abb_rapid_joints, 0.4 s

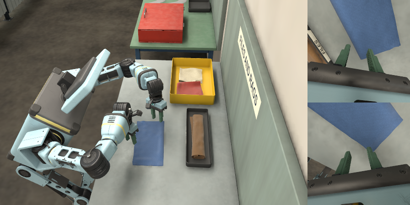R joints 143 29 -88 112 102 -95 29, 459 -92 104, 14 -3 -99, 80 -58 13, 41. L joints 137 22 -87 81 101 -92 -66, 582 82 102, 6 -12 -99, -81 57 -12, 43. Torso joints 303. Base. Camera 706 -1136 1276, -9 75 -65, 100 9 -3
T_ROB_R: MoveAbsJ [142.8,29.1,-88.0,111.8,101.6,-94.6,29.0], vmax, fine, tool0;
T_ROB_R: g_MoveTo 40.8;
T_ROB_L: MoveAbsJ [136.6,22.5,-86.8,80.6,101.4,-92.2,-66.0], vmax, fine, tool0;
T_ROB_L: g_MoveTo 43.0;
Set_torso [303.1];
Set_base [0.0,0.0,0.0];

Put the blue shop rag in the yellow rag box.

T_ROB_R: MoveAbsJ [142.3,23.8,-90.7,106.1,102.6,-92.6,42.8], vmax, fine, tool0;
T_ROB_R: g_MoveTo 44.8;
T_ROB_L: MoveAbsJ [134.8,13.4,-87.2,66.9,100.8,-94.5,-85.6], vmax, fine, tool0;
T_ROB_L: g_MoveTo 45.9;
Set_base [0.0,0.1,0.0];
